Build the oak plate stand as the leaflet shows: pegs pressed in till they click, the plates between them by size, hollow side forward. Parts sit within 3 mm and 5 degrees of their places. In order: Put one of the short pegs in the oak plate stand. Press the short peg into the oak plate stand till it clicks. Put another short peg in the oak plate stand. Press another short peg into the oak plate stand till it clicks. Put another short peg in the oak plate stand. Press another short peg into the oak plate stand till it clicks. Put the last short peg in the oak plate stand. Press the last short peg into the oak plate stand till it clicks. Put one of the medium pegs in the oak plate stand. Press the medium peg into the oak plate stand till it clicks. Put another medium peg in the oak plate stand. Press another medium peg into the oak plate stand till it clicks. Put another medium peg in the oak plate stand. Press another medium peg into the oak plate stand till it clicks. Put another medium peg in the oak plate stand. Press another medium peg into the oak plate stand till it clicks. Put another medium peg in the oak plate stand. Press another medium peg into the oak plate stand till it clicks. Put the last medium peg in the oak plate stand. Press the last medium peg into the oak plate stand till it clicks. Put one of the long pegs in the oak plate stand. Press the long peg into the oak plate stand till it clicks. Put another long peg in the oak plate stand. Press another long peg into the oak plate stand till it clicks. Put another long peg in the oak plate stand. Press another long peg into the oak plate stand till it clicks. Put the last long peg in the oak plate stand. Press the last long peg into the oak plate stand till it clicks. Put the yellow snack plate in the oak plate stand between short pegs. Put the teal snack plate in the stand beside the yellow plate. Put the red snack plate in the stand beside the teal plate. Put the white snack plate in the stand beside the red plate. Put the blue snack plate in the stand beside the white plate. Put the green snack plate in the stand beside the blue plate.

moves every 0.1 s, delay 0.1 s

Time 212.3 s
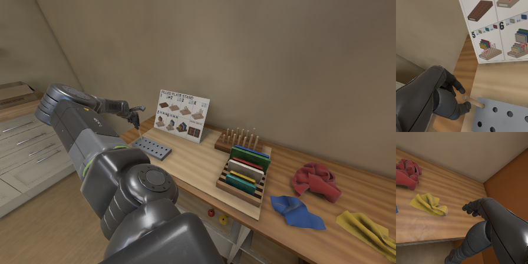C537 R630571252500600500586500550096t515488623i521606624m504606625r487607622l472604602e606534160 L400615428499600506517506402006t515468625i515438626m507457574r490460566l478461560e413534331 E560536

Lt500494500i501505500
Lt500494500i500505500
Lt500497499i500503499
Lt501492497i501508497m500500499r500500499l501500499
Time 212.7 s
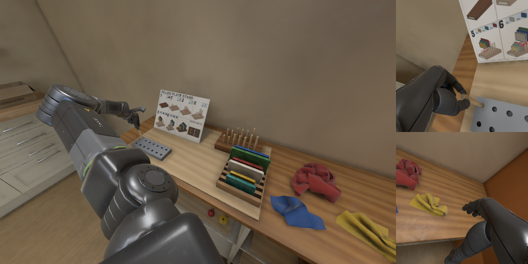C537 R630572252500600500586500550096t515488623i521606624m504606625r487607622l472604602e606534160 L400615428499600506517506402001t515464625i516441626m507457574r490460566l478461560e413534331 E560536

Lt501487495i502513495m500500497r500500497l501500497
L501494500t501485495i502514495
L502486500t501485495i502514495m500500497r500500497l501500497
L502474499m500500497r500500497l501499497
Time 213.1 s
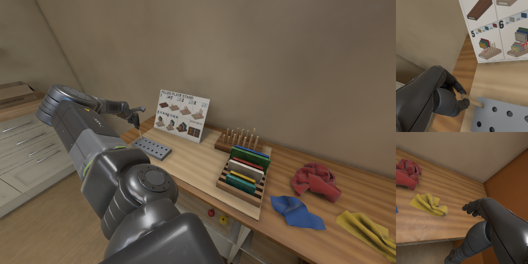C537 R630571252500600500586500550096t515488623i521606624m504606625r487607622l472604602e606534160 L400613428499600506517506402000t515463624i516442625m507456571r490460563l479461557e413533331 E560536

L504463499m500500497e502481493
L515461497500501500500m500500497r500500497l500500498
L536469495500504500500m500500497r500499497l500500498
L553479494500506500500
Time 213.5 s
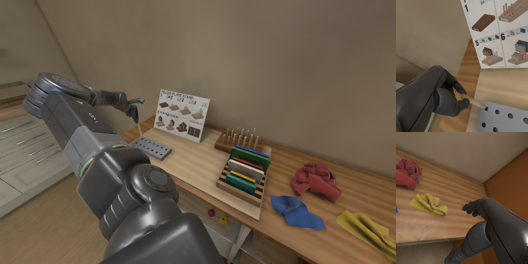C537 R630571252500600500586500550096t515488623i521606624m504606625r487607622l472604602e606534160 L405600427499600506516506401000t515463624i516442625m507456567r490460559l479460554e414524328 E560536

L561485494500507500500m500500497r500499498l500499498
L563488493500506500500
L563489493500506500500
L562488493500507500500m500499498r500499499l500499499e529473506
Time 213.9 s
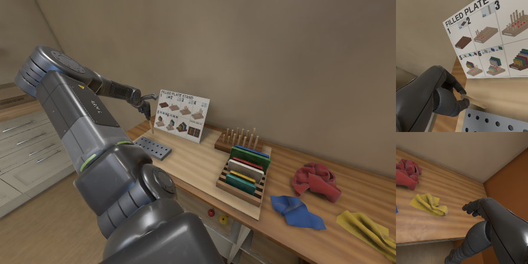C537 R630571252500600500586500550096t515488623i521606624m504606625r487607622l472604602e606534160 L428595425499600506508506400000t515463624i516442625m507456565r490459557l478459552e423512329 E560536

L563488493500507499500e531475506
L563488492500507499500
L562489493500507499500r499499499
L562488493500507500500
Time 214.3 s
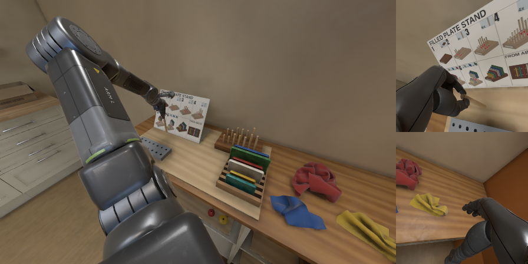C537 R630571252500600500586500550096t515488623i521606624m504606625r487607622l472604602e606534160 L452591422500600506498506400000t515463624i516442625m507455563r490458556l478458551e435502331 E560536

L562489493500506500500
L562488492500506500500
L562489492500507499500
L562488492500507499500e521494504
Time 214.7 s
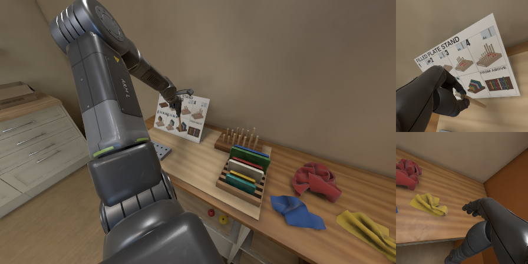C537 R630571252500600500586500550096t515488623i521606624m504606625r487607622l472604602e605534160 L475587420500600506490506401000t515463624i516442625m507455563r489457556l478458551e449496333 E560536

L562489492500507500500e510501507
L562488493500507500500e501509510
L562488493500507500500e498515514
L560488493500507499500e501517516
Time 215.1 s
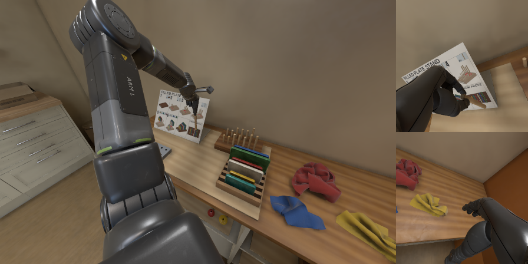C537 R630572252500600500586500550096t515488623i521606624m504606625r487607622l472604602e606534161 L499584417501600506480506402000t515463624i516442625m507455563r489457556l478458551e451498336 E560536

L560488493500506499500e510514516
L561488492500506499500
L562488492500507500500
L563488491500507500500e531507513
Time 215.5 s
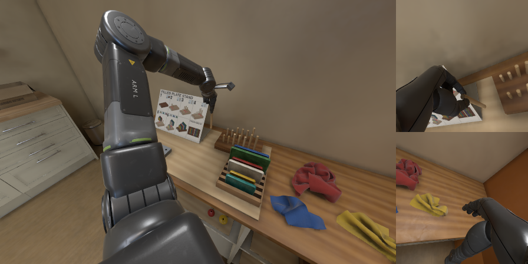C537 R630571252500600500586500550096t515488623i521606624m504606625r487607622l472604602e606534160 L522579415502600505472506404000t515463624i516442625m507455563r489457556l478458551e459501342 E560536

L562489492500507500500e531509513
L561488493501507499500e531513514
L561487493501507499500e536511510
L561488492500507499500e536515510
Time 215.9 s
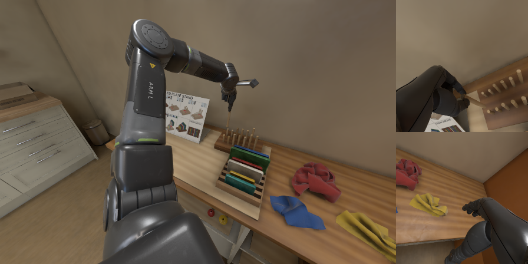C537 R630572252500600500586500550096t515488623i521606624m504606625r487607622l472604602e605534160 L546576412502600506464506407000t515463624i516442625m507455563r489457556l478458551e471506346 E560536

L561488491500507499500e539517510
L561488492500507499500e540520509
L560488492501506500500e545518504
L558494492501506500500
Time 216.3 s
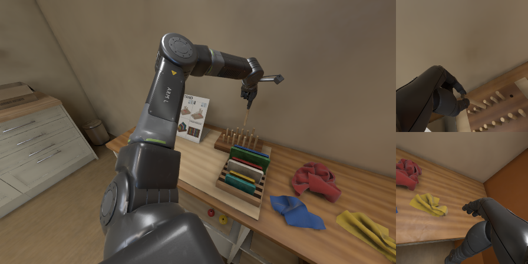C537 R630571252500600500586500550096t515488623i521606624m504606625r487607622l472604602e605534160 L569572410502600505456505410000t515463624i516442625m507455563r489457556l478458551e487513349 E560536

L554505492500506499500
L541523494500505499500
L522542496
L505555499
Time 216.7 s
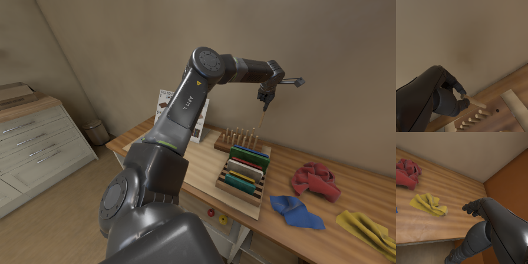C537 R630572252500600500586500550096t515488623i521606624m504606625r487607622l472604602e605534160 L586582408502600505450505413000t515463624i516442625m507455563r489457556l478458551e502520349 E560536

L498560500
L498554499
L499541499
L500525498
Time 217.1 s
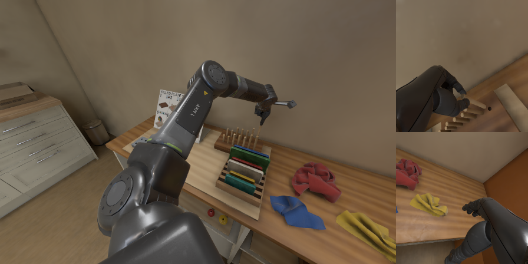C537 R630571252500600500586500550096t515488623i521606624m504606625r487607622l472604602e605534160 L586600407503600505450506413000t515463624i516442625m507455563r489457556l478458551e505527350 E560536

hold
hold
L498498499
hold
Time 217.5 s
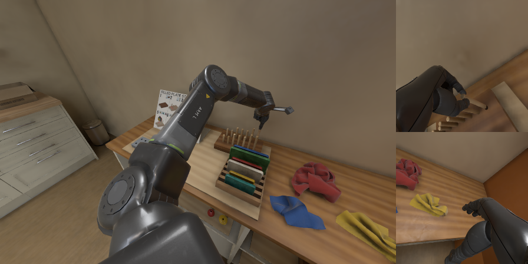C537 R630572252500600500586500550096t515488623i521606624m504606625r487607622l472604602e605534160 L586603407503600505450506413000t515463624i516442625m507455563r489457556l478458551e505528351 E560536

hold
L499500499
L499502498499500499500
L498504497
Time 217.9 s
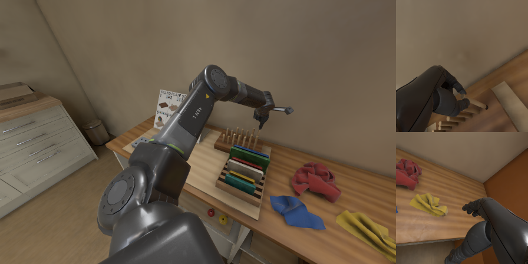C537 R630572252500600500586500550096t515488623i521606624m504606625r487607622l472604602e605534160 L586604407503600505450506413000t515463624i516442625m507455563r489457556l478458551e505528351 E560536

L498504498
L499505499
L499505499
L500503499
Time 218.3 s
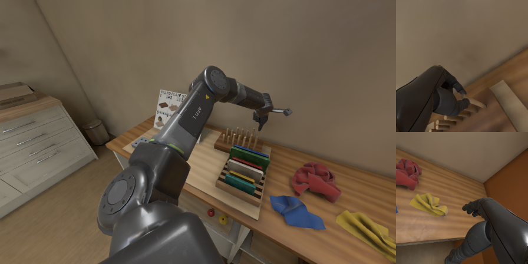C537 R630572252500600500586500550096t515488623i521606624m504606625r487607622l472604602e605534160 L585606407504600504450505413000t515463624i516442625m507455563r489457556l478458551e505529351 E560536

hold
hold
hold
L499501499
L499502499t502489496i502511496
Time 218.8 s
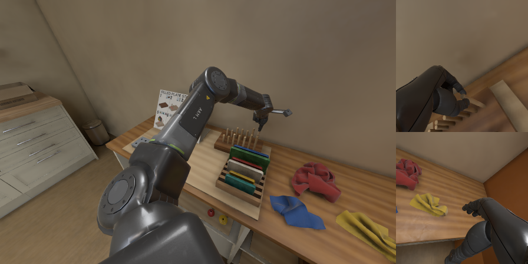C537 R630572252500600500586500550096t515488623i521606624m504606625r487607622l472604602e605534160 L586606407504600504450505413000t515463624i516442625m507455563r489457556l478458551e505530351 E560536

L499502499t501496499i501504499
Lt500501500i500499500
Lt500501500
Lt500502500i500498500
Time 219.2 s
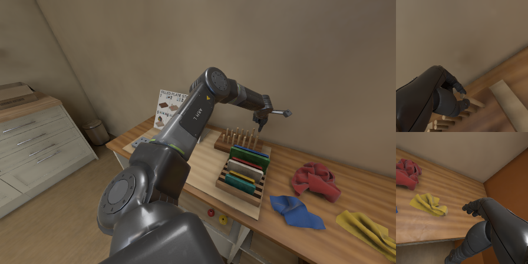C537 R630572252500600500586500550096t515488623i521606624m504606625r487607622l472604602e605534160 L585607407504600504450505413002t515465625i516440626m507455563r489457556l478458551e506530351 E560536

Lt500502500i500498500
Lt500506500i499495500m500500502r500501501l500501501
Lt500505500i499496500m500500504r501503503l500500503
Li499498500m500501504r500502506l500501503
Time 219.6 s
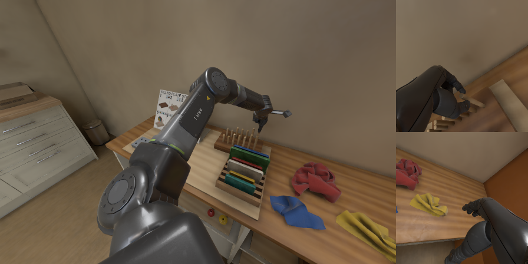C537 R630572252500600500586500550096t515488623i521606624m504606625r487607622l472604602e605534160 L585607407504600504450505413010t515470625i515435626m507455566r490460558l478459553e506530351 E560536

Lm500503505r500501504l501502506
L499497499m499502505r500500503
L499487499m499500503r500500502l500500503
L499478499m500500502r500500502l500500502
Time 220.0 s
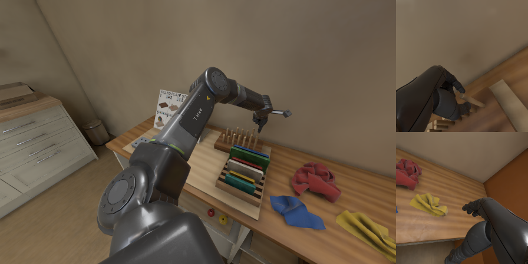C537 R630572252500600500586500550096t515488623i521606624m504606625r487607622l472604602e605534160 L585606407504600504450505413009t515471625i515435626m506458571r490460562l478461558e505529351 E560536

L500476501499500501500m500500502r500500502
L501484502498500502500r500500502
L504491507497500503500m500499502r500500502l501500501
L505497508497500502500r500500502e513509496
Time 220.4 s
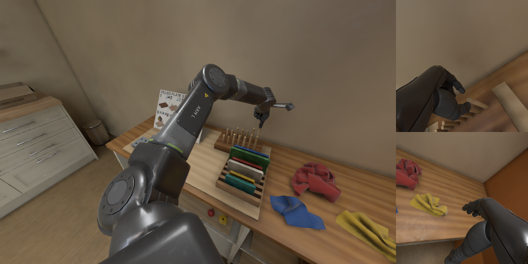C537 R630572252500600500586500550096t515488623i521606624m504606625r487607622l472604602e605534160 L586599409501600501450502413010t515471625i515435626m506457573r490460565l479461559e506529351 E560536

hold
Lm500499501
hold
hold
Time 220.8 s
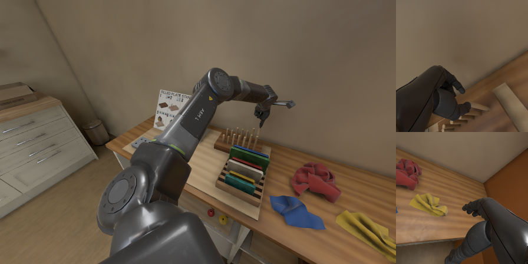C537 R630572252500600500586500550096t515488623i521606624m504606625r487607622l472604602e605534160 L587600410501600500450501413010t515471625i515436626m507457574r490460566l479461560e508530350 E560536

hold
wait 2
L498499499
hold
hold
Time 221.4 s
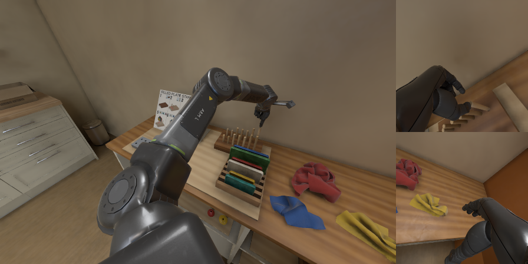C537 R630572252500600500586500550096t515488623i521606624m504606625r487607622l472604602e605534160 L587600410501600500450501413010t515471625i515436626m507456574r490460566l479461560e507530350 E560536

hold
hold
L498499500
L495499501 B500500497
L490499503500499500500 B500500493
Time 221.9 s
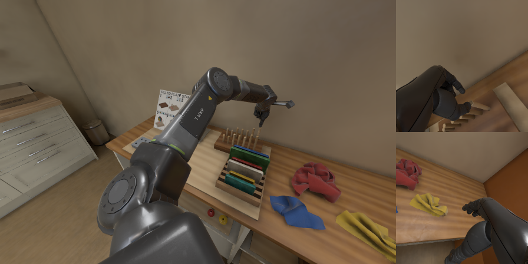C537 R630572252500600500586500550096t515488623i521606624m504606625r487607622l472604602e605534160 L586600410501600500450501413010t515471625i515436626m507456574r490460566l479461560e507530350 E560536

L485498505500498500500 B500500489
L480498508500497500500 B500500486
L476498510500496500500 B500500483
L472499510500495500500 B500500481
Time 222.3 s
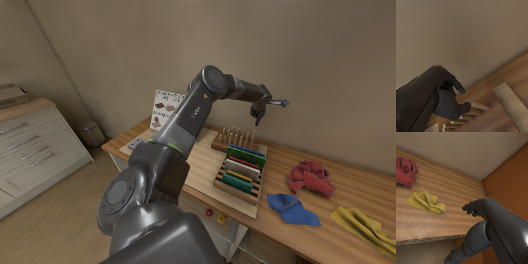C537 R630572252500600500586500550096t515488623i521606624m504606625r487607622l472604602e605534160 L579600413501600500453500411010t515471625i515436626m507456574r490460566l479461560e502528352 E560536

L471498511500495500500 B500500479
L468498511500495500500 B500500478
L467498511500495500500 B500500477
L466499511500495501500 B500500477
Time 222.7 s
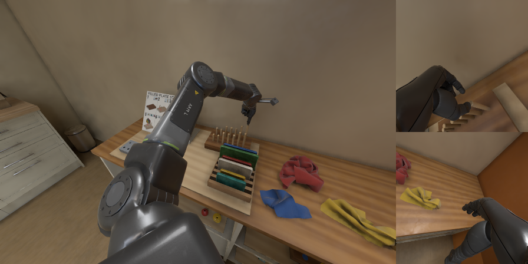C537 R630572252500600500586500550096t515488623i521606624m504606625r487607622l472604602e605534160 L568600418501600500459501409010t515471625i515436626m507456574r490460566l479461560e494526354 E560536

L467499511500495500500 B500500476
L468499509500496500500 B500500478
L470498507500496500500 B500500480
L473498507501496500500 B500500482
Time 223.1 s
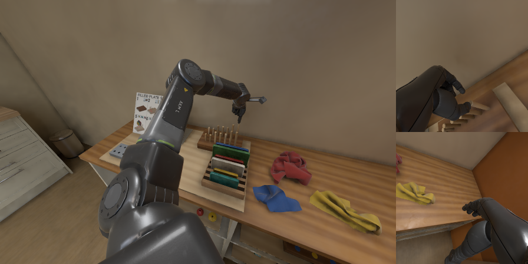C537 R630572252500600500586500550096t515488623i521606624m504606625r487607622l472604602e605534160 L556600422501600500465500406010t515471625i515436626m507456574r490460566l479461560e485525356 E560536

L477498505500496500500 B500500484
L481499504500497501500 B500500487
L486498502 B500500490
L491499501 B500500494
